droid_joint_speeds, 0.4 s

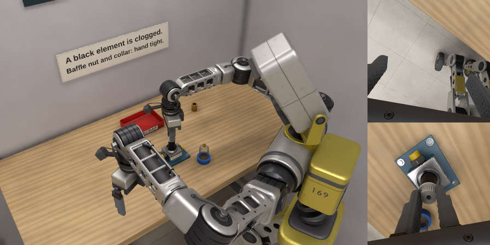R joints 99 6 -95 70 -81 89 -164, 492 13 113, 0 0 -100, 74 -67 0, 21. L joints -5 118 21 104 121 -96 22, 354 391 256, 0 0 -100, 0 -100 0, 110. Torso joints 367. Base. Camera -87 854 1047, 40 -65 -65, -85 -53 1

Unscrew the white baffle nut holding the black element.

[0.00, 0.00, 0.00, 0.01, 0.00, 0.00, 0.00, 0.68, 0.00, 0.00, 0.00, 0.00, 0.00, 0.00, 0.00, 0.00, 0.000, 0.000, 0.000, 0.000]
